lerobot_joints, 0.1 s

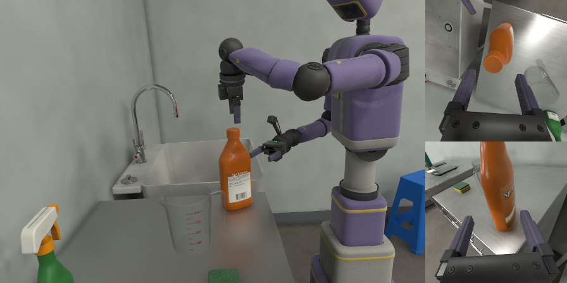R joints -7 20 -31 107 -101 11 -64, 330 11 133, 71 70 -10, 69 -72 -7, 68. L joints 84 30 -62 78 88 -104 -126, 414 101 299, -2 -21 -98, -13 97 -21, 58. Torso joints 501. Camera 452 960 485, 3 -96 -29, -100 -2 -7
{"right_j1.pos": -7.4, "right_j2.pos": 20.1, "right_j3.pos": -30.6, "right_j4.pos": 107.1, "right_j5.pos": -101.0, "right_j6.pos": 11.3, "right_j7.pos": -63.6, "right_grip.pos": 100, "left_j1.pos": 84.5, "left_j2.pos": 30.2, "left_j3.pos": -62.2, "left_j4.pos": 78.1, "left_j5.pos": 87.7, "left_j6.pos": -104.0, "left_j7.pos": -125.7, "left_grip.pos": 85, "t1.pos": 501.2}

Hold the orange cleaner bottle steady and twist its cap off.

{"right_j1.pos": -9.3, "right_j2.pos": 15.0, "right_j3.pos": -30.5, "right_j4.pos": 101.6, "right_j5.pos": -82.5, "right_j6.pos": 7.7, "right_j7.pos": -89.9, "right_grip.pos": 100, "left_j1.pos": 89.4, "left_j2.pos": 26.1, "left_j3.pos": -70.4, "left_j4.pos": 75.1, "left_j5.pos": 86.9, "left_j6.pos": -103.9, "left_j7.pos": -138.1, "left_grip.pos": 85, "t1.pos": 500.8}
